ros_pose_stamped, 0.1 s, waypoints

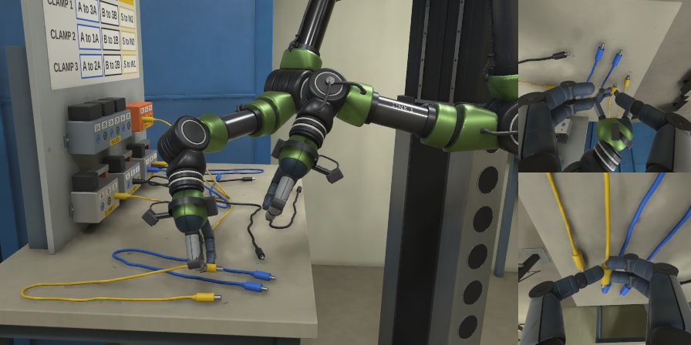R 532 84 34, -17 8 -98, -44 -90 0, 3, tips 0 -9 126, 12 9 129, -12 13 130. L 419 114 132, 33 -20 -92, 52 85 0, 26, tips 0 22 129, 12 -21 131, -12 -21 130. Base. Camera 764 797 405, -41 -88 -25, -90 43 1
right_pose: {position: {x: 0.5318, y: 0.0840, z: 0.0343}, orientation: {x: -0.970, y: 0.222, z: 0.093, w: 0.022}}
right_gripper: {position: 0.0033}
right_thumb: {thumb_x: 0.0000, thumb_y: -0.0092, thumb_z: 0.1259}
right_index: {index_x: 0.0115, index_y: 0.0093, index_z: 0.1293}
right_middle: {middle_x: -0.0115, middle_y: 0.0132, middle_z: 0.1305}
left_pose: {position: {x: 0.4195, y: 0.1139, z: 0.1322}, orientation: {x: 0.266, y: 0.943, z: -0.054, w: 0.191}}
left_gripper: {position: 0.0261}
left_thumb: {thumb_x: 0.0000, thumb_y: 0.0223, thumb_z: 0.1294}
left_index: {index_x: 0.0115, index_y: -0.0207, index_z: 0.1307}
left_middle: {middle_x: -0.0115, middle_y: -0.0211, middle_z: 0.1302}
base: {forward: 0.0000, left: 0.0000, turn_left: 0.000}

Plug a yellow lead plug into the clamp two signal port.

right_pose: {position: {x: 0.5238, y: 0.0436, z: 0.0843}, orientation: {x: -0.990, y: 0.134, z: -0.016, w: -0.027}}
right_gripper: {position: 0.0000}
right_thumb: {thumb_x: 0.0000, thumb_y: -0.0015, thumb_z: 0.1224}
right_index: {index_x: 0.0115, index_y: 0.0028, index_z: 0.1259}
right_middle: {middle_x: -0.0115, middle_y: 0.0037, middle_z: 0.1262}
left_pose: {position: {x: 0.4190, y: 0.1130, z: 0.1318}, orientation: {x: 0.266, y: 0.944, z: -0.058, w: 0.188}}
left_thumb: {thumb_x: 0.0000, thumb_y: 0.0223, thumb_z: 0.1293}
left_index: {index_x: 0.0115, index_y: -0.0208, index_z: 0.1306}
left_middle: {middle_x: -0.0115, middle_y: -0.0212, middle_z: 0.1302}
base: {forward: -0.0001, left: -0.0003, turn_left: 0.000}
